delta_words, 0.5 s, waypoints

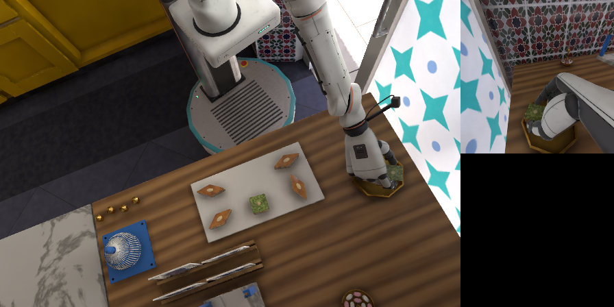R 319 967 248, 60 79 -9, -15 0 -99, 27, tips 21 34 177, 21 101 178, 9 63 96, -14 59 85, -30 58 77. Base. Camera 1011, -17 93 33, 98 18 0

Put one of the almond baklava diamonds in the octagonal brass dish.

R right 1 down 1 tipaway 0 open 16t500488500i500511500m500500505r500500503l501498503 B500500500
